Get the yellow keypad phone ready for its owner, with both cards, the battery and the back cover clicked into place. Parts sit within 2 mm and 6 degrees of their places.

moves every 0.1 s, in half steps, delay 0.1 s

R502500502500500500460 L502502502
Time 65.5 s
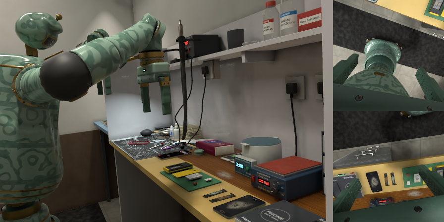C506 R489520427500600500452500587110e451493374 L431506520499600501549501413110e398453584

R508502508500494500460
R516506516500484500460
R526514526500474500464
R536520536500468500500e536520532
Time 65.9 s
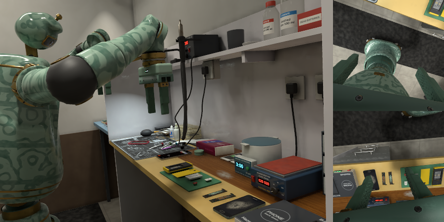C506 R492521430500600500442500581035e456497377 L431506520500600501549501413110e398453584

R542528546500464500500e538520536
R548534550500462500500e540522542
R550540550500464500500e538524544
R548542550500464498500e534526544
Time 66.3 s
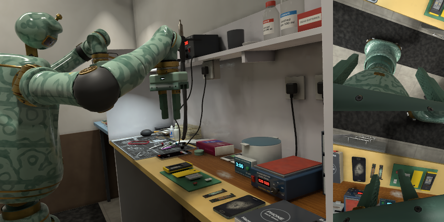C506 R500527439499600500424500565035e462501384 L431506520500600501549501413110e398453584

R546546550500464498500e528526542
R546550548502464500500e524526540
R544552546502464500500e522530542
R544556544500464498500e518536544
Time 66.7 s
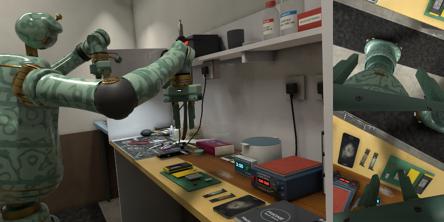C506 R511539450499600500408499539035e471508397 L431507520500600501549501413110e398453584

R542558542500464498500e514546546
R538560538502464498500
R538564536502464498500
R536568534500464498500
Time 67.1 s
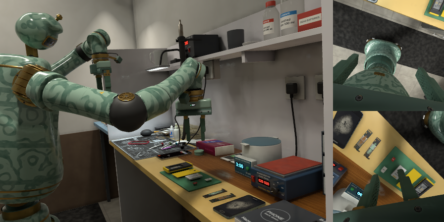C506 R519549458499600500401499515035e474516405 L431506520500600501549501413110e398453584

R532570532500464498500
R528572528500464498500
R524576522500464498500
R520578518500464498500e482552540
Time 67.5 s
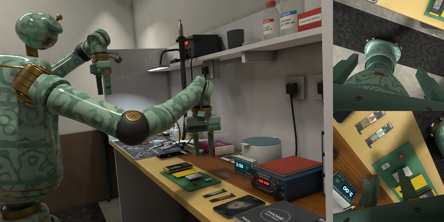C506 R525566465499600500401499484035e473530420 L431506520500600501549501413110e398453584

R514572514500464498500e480544532
R508560508500466498500e484530518
R506544502500472498500e488520506
R504528500500484500500
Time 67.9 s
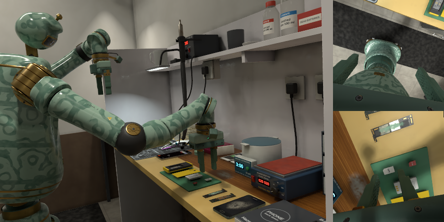C506 R527579467500600500409500459035e470537426 L431506520500600501549501413110e398453584

R502514500500492500500
hold
hold
hold
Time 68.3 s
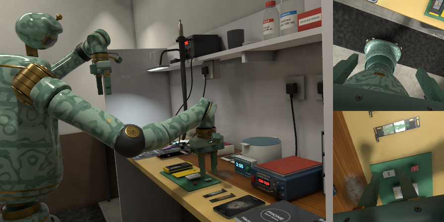C506 R527580467500600500410500456035e470537426 L431506520500600501549501413110e398453584

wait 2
R502504502
R504504502
R504504502
hold
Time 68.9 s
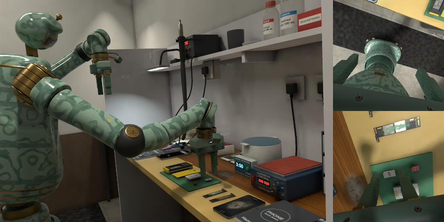C506 R528581467500600500410500456035e470537426 L431506520500600501549501413110e398453584

hold
R500508502
R500516502
R500518502
R500518504
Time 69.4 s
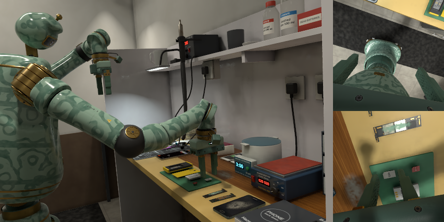C506 R527582467500600500410500456035e469538426 L431506520500600501549501413110e398453584

R502516502
R502514502
R502510502
R502508500
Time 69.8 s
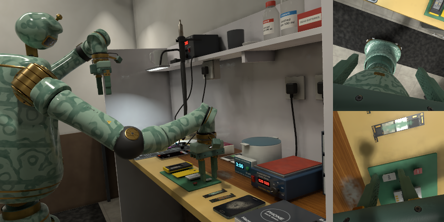C506 R527585468500600500410500456035e469539427 L431506520500600501549501413110e398453584

hold
hold
hold
R502502502500500500488
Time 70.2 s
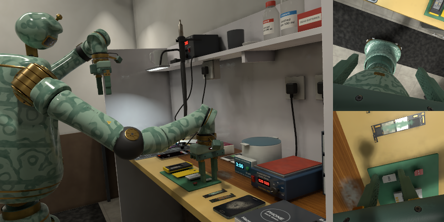C506 R527586467500600500410500456035e469539427 L431506520500600501549501413110e398453584

hold
hold
hold
R500496502
R498488502
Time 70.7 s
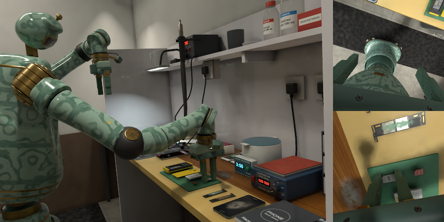C506 R527586468500600500410500456025e469539427 L431506520500600501549501413110e398453584

R492478512
R480468530
R466466548
R452470566
